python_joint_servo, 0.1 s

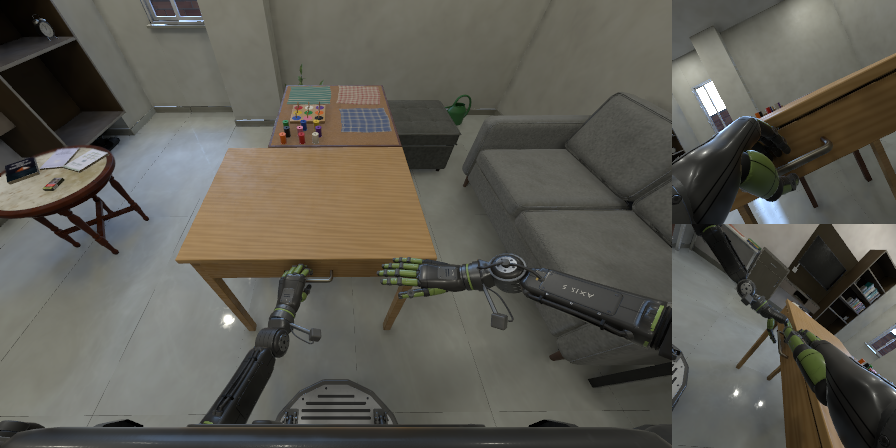R joints 40 67 -76 100 -49 33 91, 372 -203 790, 8 30 -95, 22 93 31, 29, tips 55 104 75, 27 143 97, 4 153 102, -18 145 98, -40 123 85. L joints -9 5 -18 80 29 12 -15, 462 86 691, 64 -27 -72, -75 0 -66, 31, tips 15 -25 125, 21 -68 125, 4 -73 126, -12 -70 121, -28 -71 109. Torso joints 438. Base. Head 0 50. Camera 98 -2 1403, 64 0 -77, 0 -100 0
right.servo_j([0.697, 1.161, -1.331, 1.748, -0.851, 0.580, 1.590])
right.gripper.move(0.029)
right.move_thumb(0.055, 0.104, 0.075)
right.move_index(0.027, 0.143, 0.097)
right.move_middle(0.004, 0.153, 0.102)
right.move_ring(-0.018, 0.145, 0.098)
right.move_little(-0.040, 0.123, 0.085)
left.servo_j([-0.160, 0.079, -0.321, 1.388, 0.510, 0.206, -0.255])
left.gripper.move(0.031)
left.move_thumb(0.015, -0.025, 0.125)
left.move_index(0.021, -0.068, 0.125)
left.move_middle(0.004, -0.073, 0.126)
left.move_ring(-0.012, -0.070, 0.121)
left.move_little(-0.028, -0.071, 0.109)
torso.move(0.438)
base.move(0.000, 0.000, 0.000)
head.move(0.000, 0.873)

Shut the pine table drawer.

right.gripper.move(0.030)
right.move_middle(0.005, 0.153, 0.102)
right.move_ring(-0.018, 0.144, 0.097)
left.servo_j([-0.178, 0.074, -0.311, 1.418, 0.507, 0.188, -0.263])
left.gripper.move(0.030)
left.move_middle(0.004, -0.070, 0.125)
left.move_ring(-0.012, -0.069, 0.121)
